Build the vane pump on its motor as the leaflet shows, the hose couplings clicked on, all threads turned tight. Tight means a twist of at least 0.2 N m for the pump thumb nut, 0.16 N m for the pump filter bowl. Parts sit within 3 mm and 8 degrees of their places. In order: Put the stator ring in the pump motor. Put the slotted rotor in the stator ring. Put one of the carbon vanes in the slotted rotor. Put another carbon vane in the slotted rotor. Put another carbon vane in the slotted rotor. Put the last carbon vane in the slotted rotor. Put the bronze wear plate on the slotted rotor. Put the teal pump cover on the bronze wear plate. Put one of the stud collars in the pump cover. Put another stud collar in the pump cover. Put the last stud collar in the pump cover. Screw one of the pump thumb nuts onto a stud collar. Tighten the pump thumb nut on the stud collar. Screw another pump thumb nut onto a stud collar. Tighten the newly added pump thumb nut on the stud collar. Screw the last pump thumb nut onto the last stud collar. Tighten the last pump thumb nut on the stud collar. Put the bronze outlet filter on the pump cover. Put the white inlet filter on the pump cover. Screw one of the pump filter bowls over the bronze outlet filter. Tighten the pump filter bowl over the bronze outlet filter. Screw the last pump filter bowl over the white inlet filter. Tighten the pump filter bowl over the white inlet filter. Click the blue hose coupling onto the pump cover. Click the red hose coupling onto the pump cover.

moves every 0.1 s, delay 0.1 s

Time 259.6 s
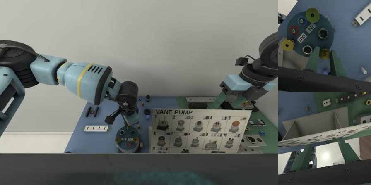C546 R581578307500600500600500498060e637528255 L484618306490599496450498587024e417535309 E500546

hold
L499500501500500500510
L499500501500500500509
hold
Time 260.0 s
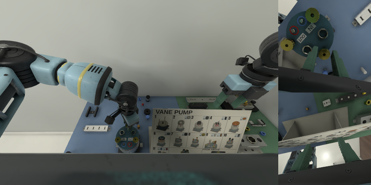C546 R581578307500600500600500498060e637528255 L484618306491599496450498587033e417535309 E500546

hold
hold
L501500500502500496500
L501500500504500491488
L500500500504500492500
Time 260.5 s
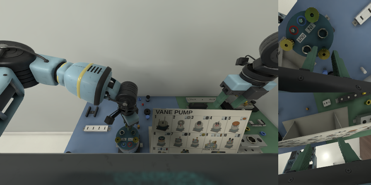C546 R581578307500600500600500498060e637528255 L484618306495600498450499587026e413535308 E500546

hold
hold
L499500500499500500496
hold
